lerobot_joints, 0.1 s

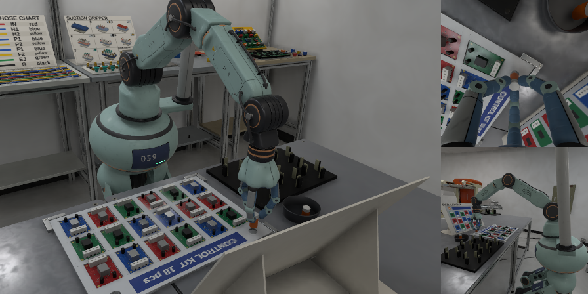R joints -1 43 71 0 55 -2, 594 11 46, 0 0 -100, 100 5 0, 16, tips 0 -16 147, 14 8 147, -14 8 147. Torso joints 187. Base. Camera 1119 -484 528, -74 54 -40, 57 82 5
{"j1.pos": -1.0, "j2.pos": 43.0, "j3.pos": 70.6, "j4.pos": 0.0, "j5.pos": 55.5, "j6.pos": -1.6, "grip.pos": 11, "thumb_x.pos": 0.0, "thumb_y.pos": -15.8, "thumb_z.pos": 146.7, "index_x.pos": 13.6, "index_y.pos": 7.6, "index_z.pos": 146.6, "middle_x.pos": -14.4, "middle_y.pos": 8.2, "middle_z.pos": 147.2, "t1.pos": 186.6, "forward.pos": 0.0, "left.pos": 0.0, "turn_left.pos": 0.0}

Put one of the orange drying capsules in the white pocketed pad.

{"j1.pos": -0.9, "j2.pos": 43.3, "j3.pos": 70.4, "j4.pos": 0.0, "j5.pos": 55.4, "j6.pos": -1.8, "grip.pos": 1, "thumb_x.pos": 0.0, "thumb_y.pos": -12.1, "thumb_z.pos": 145.2, "index_x.pos": 8.9, "index_y.pos": 5.8, "index_z.pos": 144.7, "middle_x.pos": -8.9, "middle_y.pos": 4.8, "middle_z.pos": 144.9, "t1.pos": 186.6, "forward.pos": 0.0, "left.pos": 0.1, "turn_left.pos": 0.0}
